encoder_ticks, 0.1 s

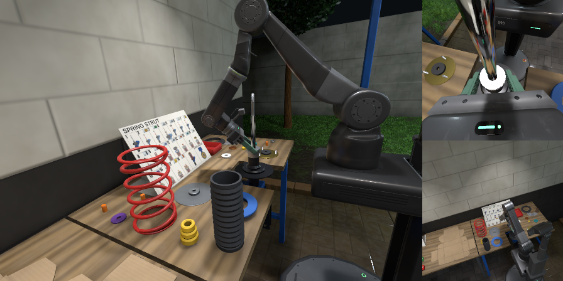R joints -10 54 91 -7 81 -6, 405 -32 119, -67 -25 -70, -35 94 0, 58. Torso joints 518. Base. Camera 165 751 418, 47 -83 -30, -88 -47 -8
1930,2659,3086,1963,2964,1978,58,518,0,0,2048

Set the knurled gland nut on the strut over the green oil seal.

1991,2664,3053,2059,2991,2063,48,517,0,0,2048
